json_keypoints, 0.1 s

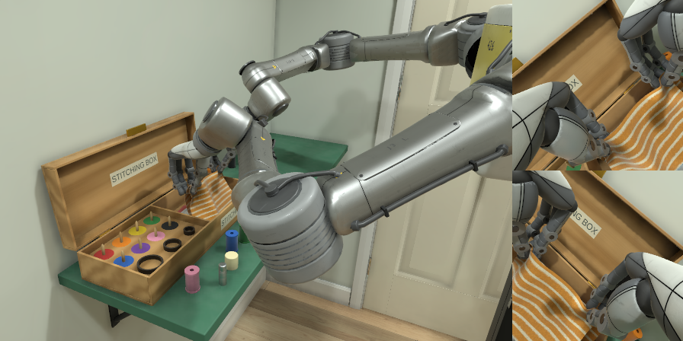R 685 -42 109, 13 3 -99, 98 15 13, 0, tips 18 45 133, 24 59 135, 6 59 135, -11 54 132. L 696 91 108, 11 -6 -99, -94 33 -12, 0, tips 17 -42 135, 25 -55 136, 6 -54 136, -12 -51 132. Base. Camera 296 808 498, 29 -87 -39, -95 -32 3
{"right": {"points": [669.5, -45.8, 228.1, 674.9, -43.1, 107.9, 694.5, -40.1, 110.5], "thumb": [17.8, 45.3, 132.8], "index": [24.3, 59.1, 135.1], "middle": [6.0, 59.2, 134.7], "ring": [-11.2, 54.4, 131.7]}, "left": {"points": [683.0, 98.1, 227.6, 686.6, 93.9, 107.3, 705.3, 87.4, 109.7], "thumb": [17.0, -41.6, 135.4], "index": [25.4, -54.6, 135.8], "middle": [6.3, -53.8, 135.9], "ring": [-11.5, -51.5, 131.7]}, "base": [0.0, 0.0, 0.000]}

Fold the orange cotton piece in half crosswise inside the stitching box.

{"right": {"points": [666.1, -45.0, 242.5, 668.4, -43.0, 122.1, 688.0, -40.0, 124.2], "thumb": [18.8, 58.2, 127.8], "index": [23.2, 51.0, 131.6], "middle": [5.8, 56.2, 133.5], "ring": [-11.2, 54.3, 131.7]}, "left": {"points": [679.0, 98.2, 242.7, 680.7, 95.1, 122.4, 699.5, 88.6, 124.5], "thumb": [19.8, -63.4, 127.5], "index": [22.2, -43.0, 132.0], "middle": [5.9, -47.4, 132.7], "ring": [-11.5, -52.2, 131.6]}, "base": [-0.1, 0.0, 0.000]}
